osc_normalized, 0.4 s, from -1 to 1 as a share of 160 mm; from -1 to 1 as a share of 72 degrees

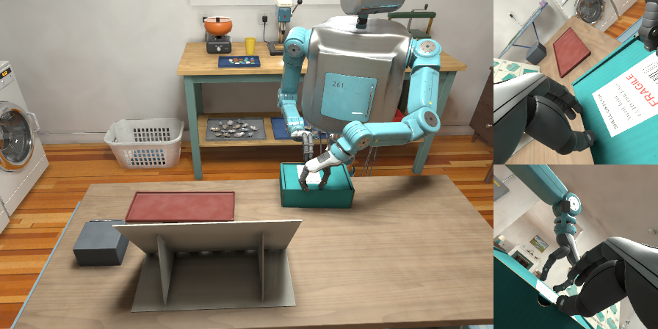R 443 -77 890, 78 34 -52, 48 21 85, 28, tips 17 24 125, 21 66 125, 4 67 125. L 578 -21 875, 0 -1 -100, -48 88 -1, 32, tips 18 -24 124, 21 -71 125, 4 -71 125. Base. Camera 1506 111 1592, -76 -31 -57, -37 93 0

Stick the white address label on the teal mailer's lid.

[-0.001, 0.001, 0.008, 0.000, 0.000, 0.000, -0.01, -0.013, 0.020, -0.001, 0.000, 0.000, 0.000, 0.000, 0.000, 0.000, 0.001, 0.002, -0.002, 0.000, 0.000, 0.000, 0.25, -0.014, 0.008, 0.004, 0.000, 0.000, 0.000, 0.000, 0.000, 0.000, 0.000, 0.000, 0.000]
